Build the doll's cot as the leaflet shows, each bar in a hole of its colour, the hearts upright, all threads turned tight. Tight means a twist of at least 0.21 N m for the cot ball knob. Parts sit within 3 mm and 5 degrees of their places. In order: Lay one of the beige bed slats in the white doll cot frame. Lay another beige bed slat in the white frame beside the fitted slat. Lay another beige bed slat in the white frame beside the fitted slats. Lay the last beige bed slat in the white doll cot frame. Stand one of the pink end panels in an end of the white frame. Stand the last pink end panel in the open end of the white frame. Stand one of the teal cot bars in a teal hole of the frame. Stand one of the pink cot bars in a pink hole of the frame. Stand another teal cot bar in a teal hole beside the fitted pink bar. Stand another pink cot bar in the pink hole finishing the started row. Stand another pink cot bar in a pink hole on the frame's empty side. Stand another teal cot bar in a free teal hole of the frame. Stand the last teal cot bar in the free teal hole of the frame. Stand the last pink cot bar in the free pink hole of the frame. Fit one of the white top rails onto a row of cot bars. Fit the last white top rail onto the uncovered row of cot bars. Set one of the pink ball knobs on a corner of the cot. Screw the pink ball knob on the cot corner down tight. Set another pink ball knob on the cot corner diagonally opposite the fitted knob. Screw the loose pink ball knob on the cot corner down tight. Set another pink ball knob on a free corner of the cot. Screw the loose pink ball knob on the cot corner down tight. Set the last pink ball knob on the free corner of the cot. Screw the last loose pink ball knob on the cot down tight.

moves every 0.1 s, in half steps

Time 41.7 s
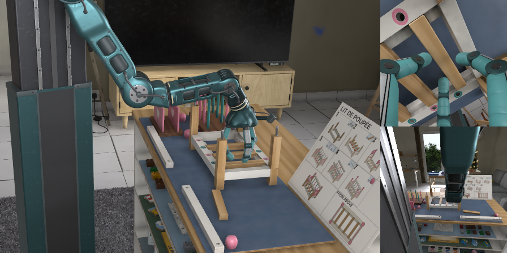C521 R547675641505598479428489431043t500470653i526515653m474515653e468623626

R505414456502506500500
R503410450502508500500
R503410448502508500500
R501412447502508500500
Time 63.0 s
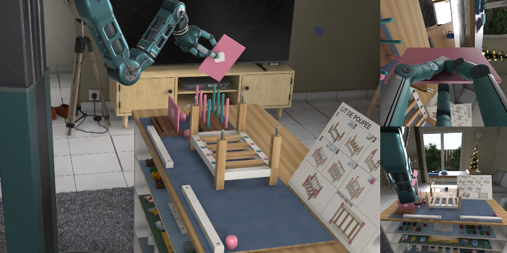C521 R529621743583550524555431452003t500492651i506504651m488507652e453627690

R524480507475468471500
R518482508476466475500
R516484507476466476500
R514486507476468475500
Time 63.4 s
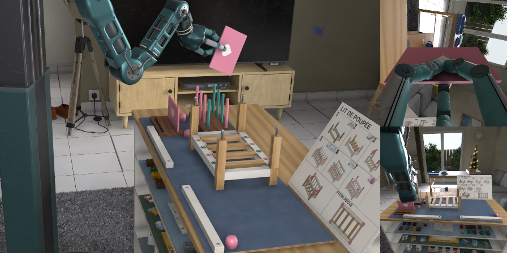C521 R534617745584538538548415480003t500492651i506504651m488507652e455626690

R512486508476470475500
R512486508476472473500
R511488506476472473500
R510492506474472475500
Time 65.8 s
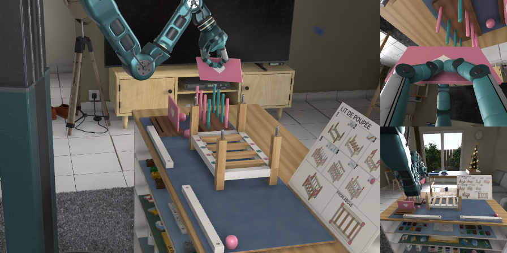C521 R530627724521589541428486567003t500492651i506504651m488507652e464622690

R494512434452464504500
R494512436455462508500
R501512440461458510500
R511512446470456511500
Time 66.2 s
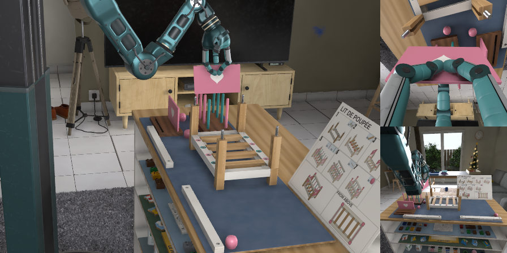C521 R529630709508599514411501546003t500492651i506504651m488507652e467621689

R513516464481464508500
R512520481491476506500
R508518492497488505500
R503510497500494502500
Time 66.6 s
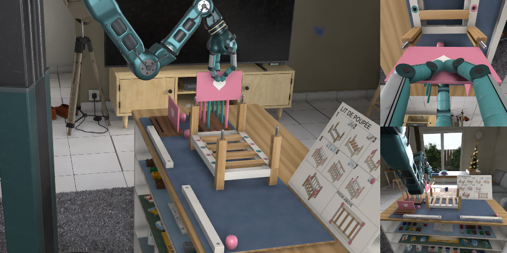C521 R531633703500600505404499527003t500492651i506504651m488507652e469620686

hold
hold
hold
R502506489502500502500
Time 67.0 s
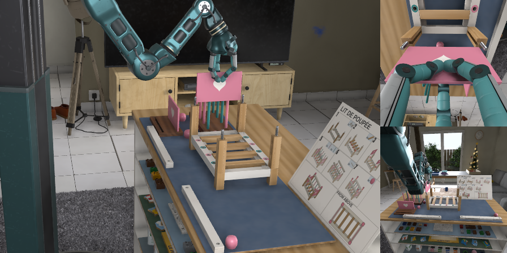C521 R531633703500600506403499526003t500492651i506504651m488507652e468621686

R504510483505500503500
R503510487
R501508496
R500506500
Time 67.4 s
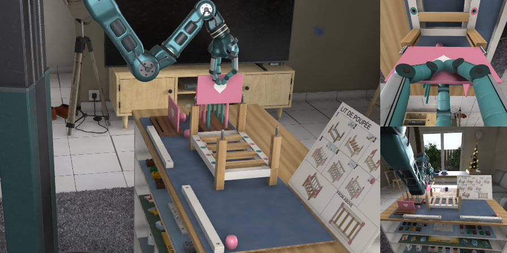C521 R532635701499600508404497526003t500492651i506504651m488507652e468621684

R500508500
R500508500
R502508500
R502508500
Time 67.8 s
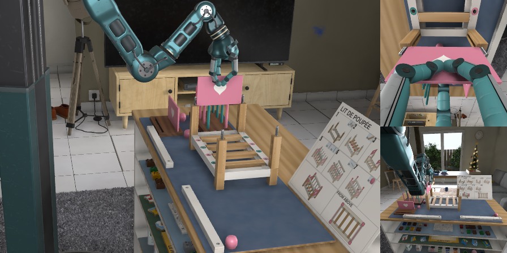C521 R532636701499600508404497526003t500492651i506504651m488507652e468621684

R500508500
hold
hold
R500502500
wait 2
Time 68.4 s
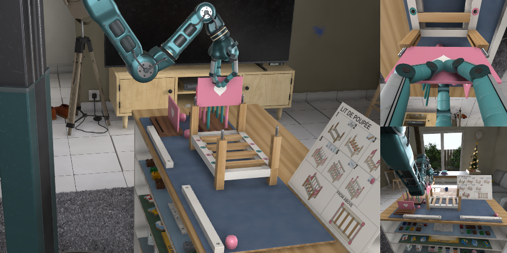C521 R532637701499600508404497526003t500492651i506504651m488507652e467622684

R500524500
R500546500
R498556500
R500556500
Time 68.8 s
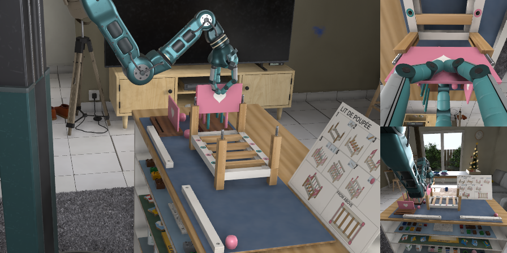C521 R532645701499600508404497526003t500492651i506504651m488507652e464624682

R500556500
R500556500
R500550500
R500542500
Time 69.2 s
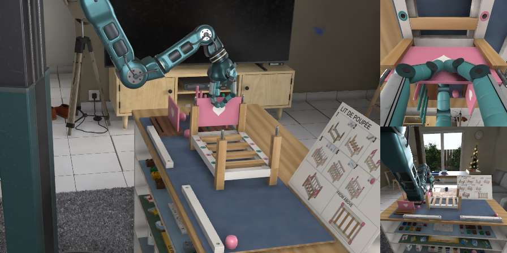C521 R532656701499600508403496526003t500492651i506504651m488507652e459626681

R500534500
R500526500
R500516498
hold
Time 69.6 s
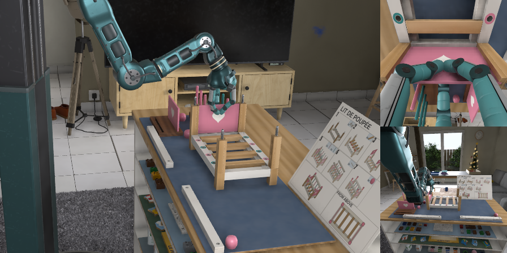C521 R532662701499600508404497526003t500492651i506504651m488507652e457627680

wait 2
Rt500504498i493496496m511494494
Rt500497500i501500499m504498497
Rt500489501i510506501m496502499
Rt500486502i513507502m493504500
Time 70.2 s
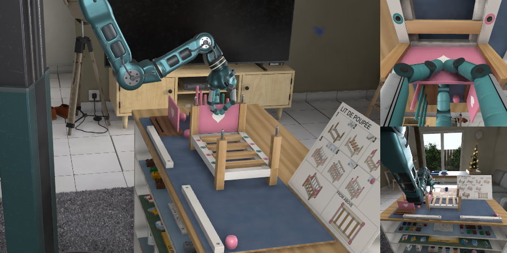C521 R532662701499600508404497526008t500488651i508505650m487508652e457627680

Rt500488502i513508502m493504501
Rt500495501i506504501
Rm498501500
hold
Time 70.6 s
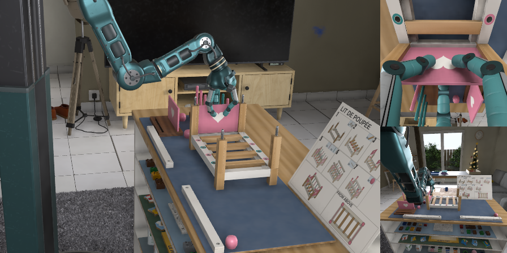C521 R532662701499600508404497526029t500477653i520511652m480511653e457627680

R500490502
R502472502
R496454501500498500500
R484440501500496500500
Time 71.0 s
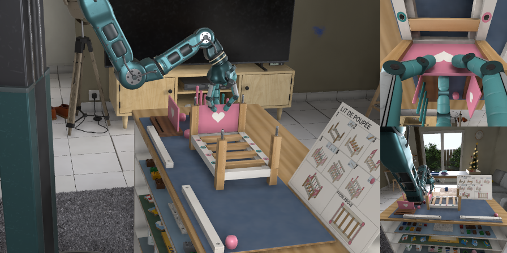C521 R532656701499600508403497526029t500477653i520511652m480511652e459627681

R467444515500492500500
R447468540498486498500
R436492561496480499500
R434510572496476499500
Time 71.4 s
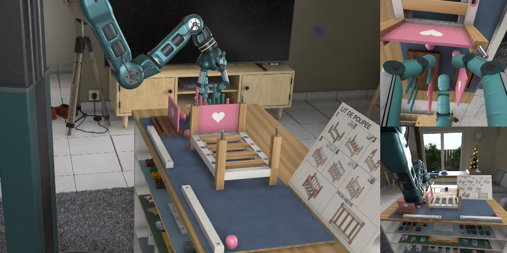C521 R523648706500600507402498518029t500477653i520511652m480511652e455628683

R435518576496474499500
R435522576498476500500
R437520575498476500500
R437520575498476498500
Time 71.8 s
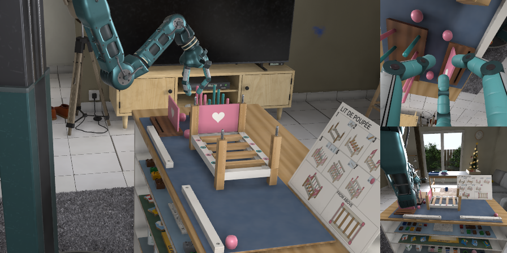C521 R509651723499600504400500500029t500477653i520511652m480511652e447630687

R437526575498476498500
R440534574496476501500
R451546568498480500500
R467560556500484500500
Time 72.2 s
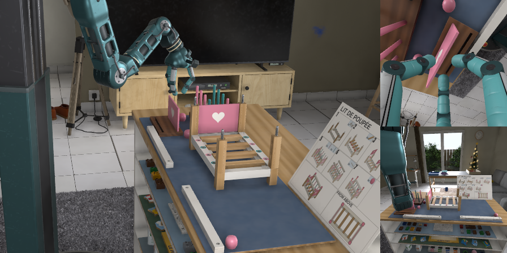C521 R495658741500600500402500480029t500477653i520511652m480511652e441630690

R479568537500488500500
R492562518
R497552505
R500544500
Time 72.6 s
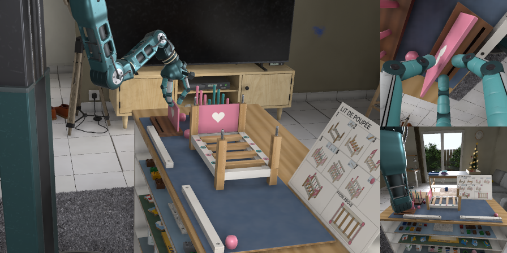C521 R492671746500600500403500475029t500477653i520511652m480511652e439631689

R500532500
R500516500500500500500
R500506500
hold
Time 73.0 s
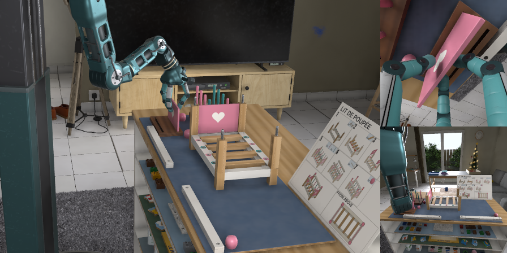C521 R492675746500600500403500475029t500477653i520511652m480511652e438631688

hold
Rt500506500i496498500m504498500
hold
Rt500506500i496498500m504498500
Rt500506500i496497500m504498500
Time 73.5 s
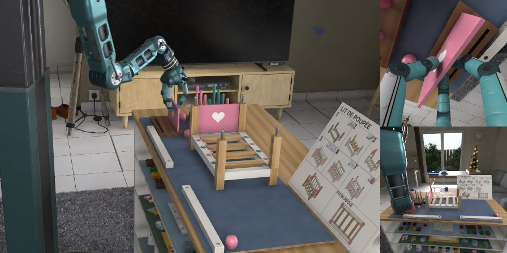C521 R492675746500600500403500475019t500484653i516509652m484509652e438631688

Rt500506500i496497500m504498500
Ri496497500m504498500
Rt500501500i495497500m504498500
Ri500500499m505497500
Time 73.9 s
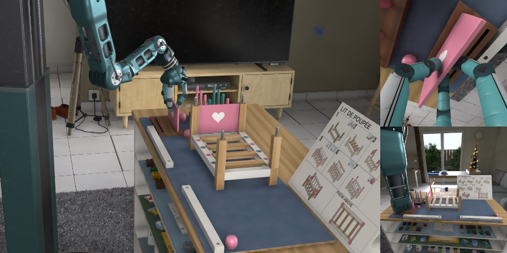C521 R492675746500600500403500475011t500487653i512507653m487507653e438631688

Rt500505498i496498498m503498498
Rt500510495i492495495m506496495
Rt500513493i488493493m510494493
Rt500512494
R500496500i491494494
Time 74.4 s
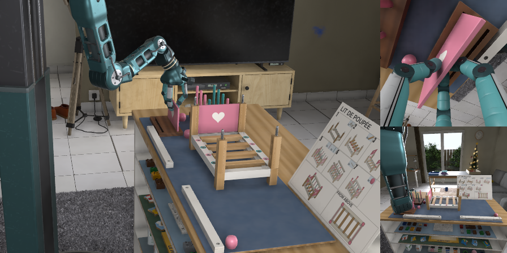C521 R492675746500600500403500475006t500488653i510506651m490506651e438631688

R500484500i492494496m508495496
R500474500i492494496m507495496
R500476500i493494496m507495496
R500482500i493494495m507495496
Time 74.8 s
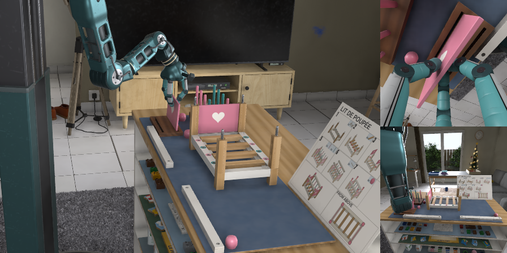C521 R492671746500600500403500475006t500488653i509505651m491505651e439631689

R500490500i493494496m506494496
Ri494494496m506494496
Ri494494496m506494496
Ri494494496m506494496
Ri494493496m505494496
Ri495493496m505493496
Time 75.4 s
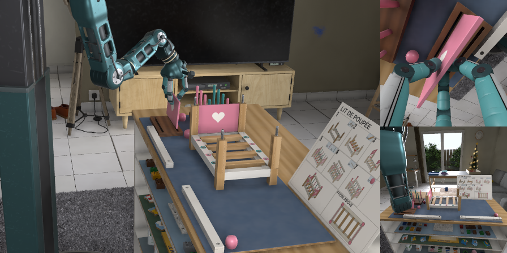C521 R492669746500600500403500475006t500488653i509505651m491505651e439631689

R509490494500502500500i495493496m505493496
R521472483500504500500i495493496m505493497
R535452472500508500500t500513493i495493496m504493496
R547434463500510500500i495493496m504493496
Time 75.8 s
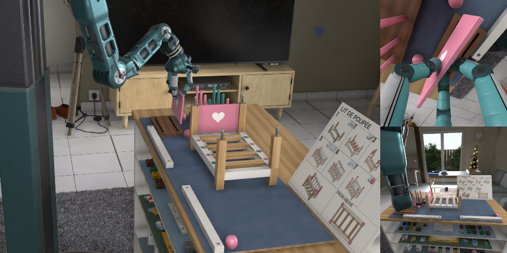C521 R497661742500600500402500479006t500488653i509505651m491505651e441630690

R554424457498512500500i495492496m504493496
R556424455498512500500i496492496m504493496
R556424455498512500500i496492496m504493497
R556424455498512500500i496492496m504493497
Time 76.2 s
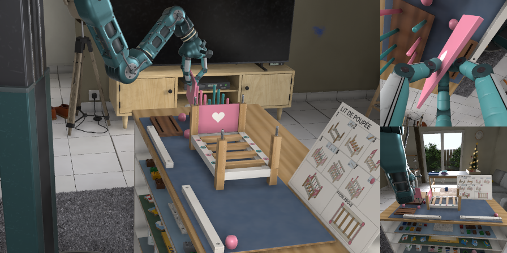C521 R508646733500600500401500487006t500488653i509505651m491505651e451627693

R554426449498516498500i496492496m503493497
R553432441500518498500i496492497m503492497
R548444428500522498500i496492497m503492497
R541458415501526496500i497492497m503492497
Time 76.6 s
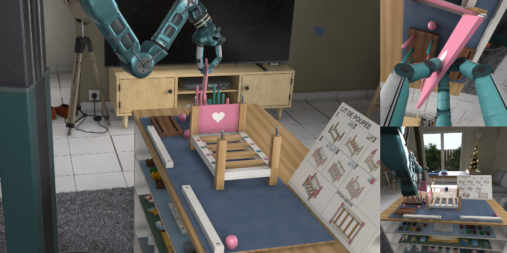C521 R520630718501600500400501503006t500488653i509505651m490506651e463621694

R531474407501530494500i497492496m503492497
R523490399499534496500i497492496m503492497
R516502396498536498500t500514493i497492497m502492497
R514510397498536498500i497492497m502492497
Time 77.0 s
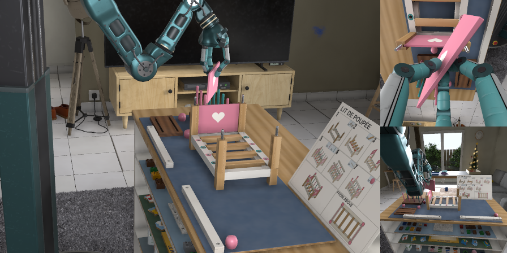C521 R525628699503600499403503525006t500488653i509505651m490506651e466622686

R514512397498536498500i497492497m502492497
R516512396498538498500i497492497m502492497
R523510397496540501500i497492497m502492498
R529508398497542503500i497492497m502492498
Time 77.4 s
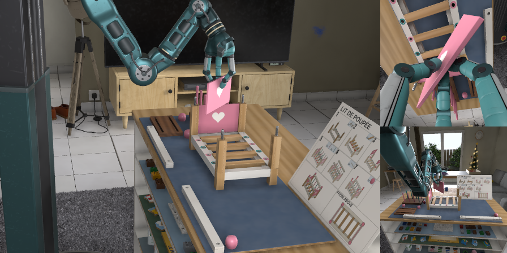C521 R530630673503600497416504555006t500488653i509505651m490506651e468622677

R536506400497544503500i497492497m502492498
R540506403498548500500i497492497m503492497
R547504406498550498500i497492497m503492497
R551502407497550497500i497492497m503492497
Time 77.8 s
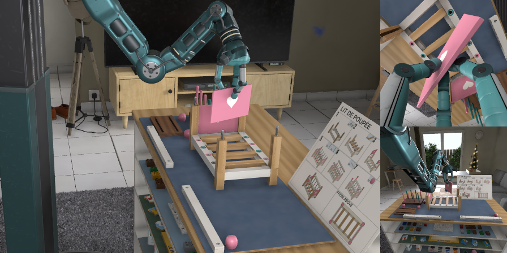C521 R539631652500600496441504581006t500488653i509505651m490506651e476618670

R552502411497552497500i497492497m503492497
R553502413497552495500i497492497m503492497
R544506429497542497500i497492497m503492497
R527516455497524497500i497492497m503492497
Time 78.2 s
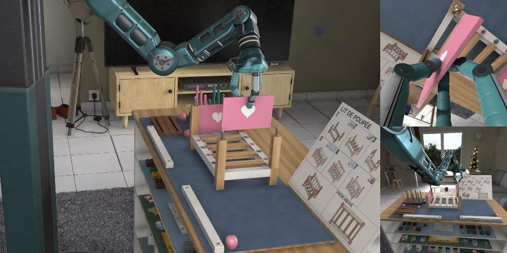C521 R549631635501600494472506596006t500488653i509505651m490506651e486609662

R512518481498512498500i497492497m503492497
R505512495i497492497m503492497
R502504500i497492497m503492497
Ri497492497m503492497
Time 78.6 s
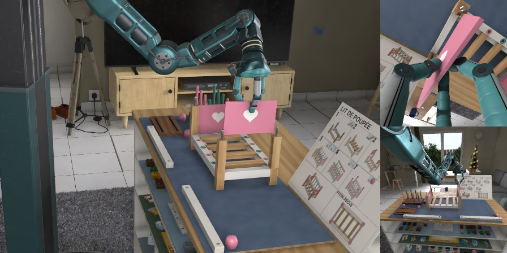C521 R550633633501600493475507597006t500488653i509505651m490506651e487608661

Ri497492497m503492497
Ri497492497m503492497
Ri497492497m503492497
R501504496500500498500i497492497m503492497
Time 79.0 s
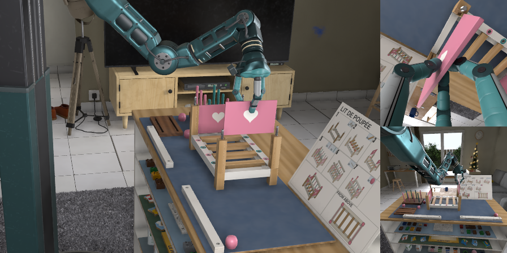C521 R550634633501600493475507597006t500488653i509505651m490506651e486608661

R503508487i497492497m503492497
R503508485i497492497m503492497
R502506491i497492497m503492497
R500506498i497492497m503492497
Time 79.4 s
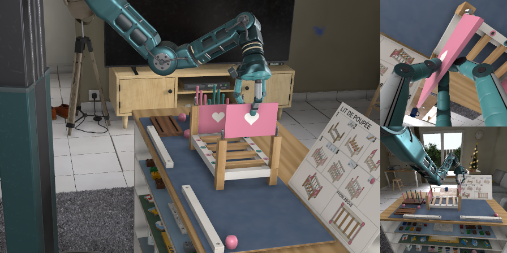C521 R551635630502600493475507597006t500488653i509505651m490506651e486608660

R500508500i497492497m503492497
R500508500i497492497m503492497
R500508500i497492497m503492497
R500508500i497492498m503492497
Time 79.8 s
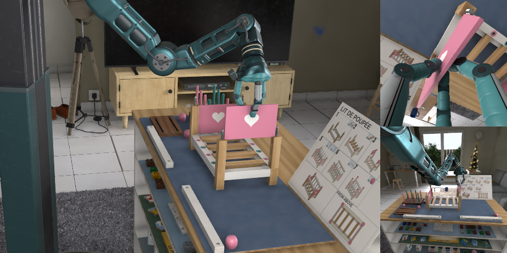C521 R551636631502600493475507597006t500488653i509505651m490506651e486609660

R500508500i497492498m503492497
R500508500i497492497m503492497
Ri497492497m503492497
Ri497492497m503492497
Ri497492497m503492497
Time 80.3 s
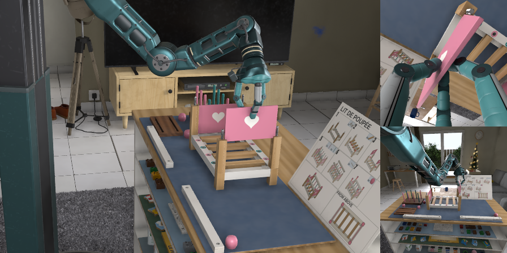C521 R551637631502600493475507597006t500488653i509505651m490506651e485609660

Ri497492497m503492497
Ri497492497m502492497
Ri497492497m502492497
R498514500i497492497m502492497
R498534500i497492496m502492497
R500550500i497492496m502492497
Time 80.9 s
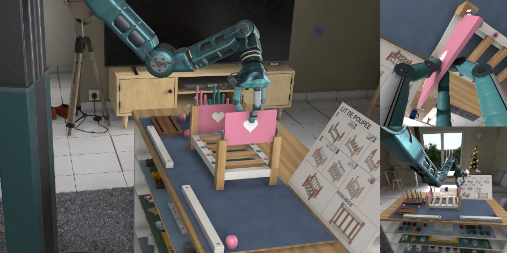C521 R550642631502600493475507597006t500488653i509505651m490506651e484610660

R502556500i497492497m502492497
R500558502i497492497m502492497
R500556502i497492497m502492497
R500552500i497492497m502492497
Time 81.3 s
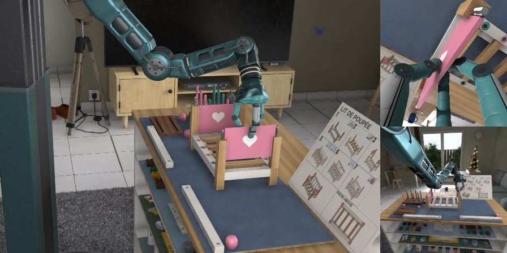C521 R551654631502600493475507597006t500488653i509505651m490506651e482613661

R500546500i497492497m502492497
R500538500498500500500i497492497m502492497
R500530500i497492497m502492497
R500520500500500500500i497492497m502492497
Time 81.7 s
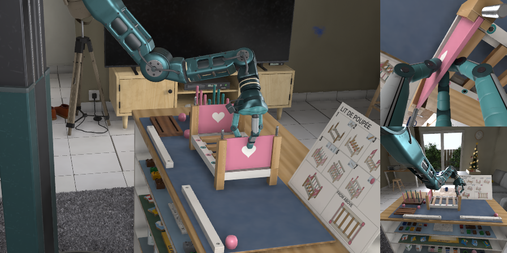C521 R550661631501600492475508597006t500488653i509505651m490506651e480614661

R500510500i497492497m502492498
Ri497492497m502492498
Ri497492497m502492498
Ri497492497m502492497
Rt500507497i498496499m501496499
Rt500499500i499500500m500500499
Ri501501500m499501500
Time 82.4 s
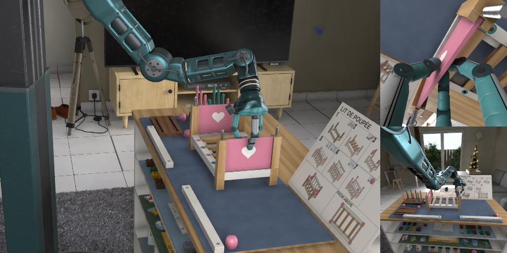C521 R550661631501600493475508597008t500486653i510505651m490506651e480614661

Rt500499500i502501500m498501500
Rt500499499i503502500m498501500
Rt500498499i503502500m497502500
Rt500492499i508504500m492505501
Rt500493500i506504501
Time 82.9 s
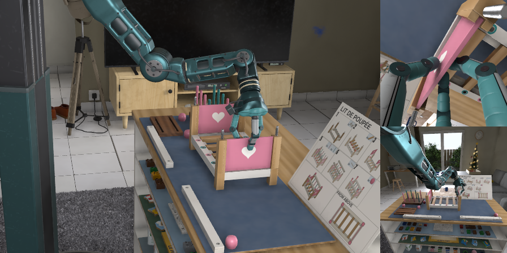C521 R550662631501600493475507597014t500484653i513507651m487507651e480614661

Rt500496500m496503501
hold
R502490500m500500501
R502470500
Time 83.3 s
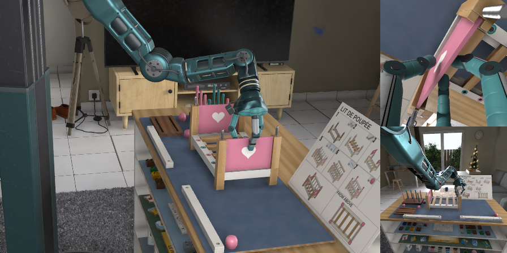C521 R550661631501600493475508597026t500478653i518510652m482511652e480614661

R500450510
R497436525
R493434551500496502500
R490448576500488502500
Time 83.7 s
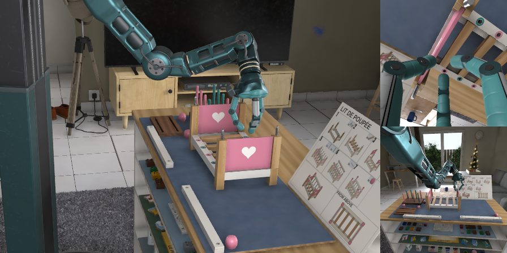C521 R550649634502600492475508597026t500478653i518510652m482511653e482613663

R486470595500478502500
R482492604501468504500
R482506606503464503500
R482510606503462503500
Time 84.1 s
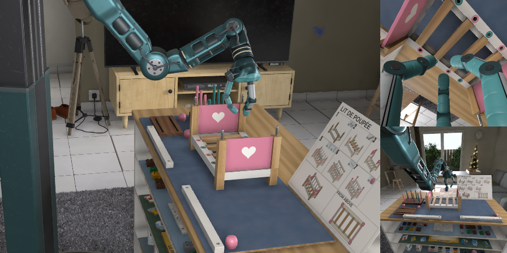C521 R546644658501600493454507589026t500478653i518510652m482511653e478616673

R480510607503462503500
R482510606503462503500
R482512606503462503500
R482510606502464502500
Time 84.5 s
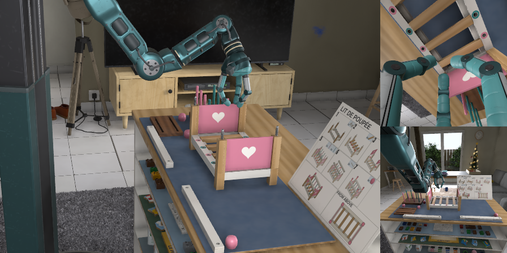C521 R542646682500600495430504572026t500478653i518510652m482511653e472619682

R480510607502464502500
R480510607502462502500
R482510606502462502500
R482510606502462502500
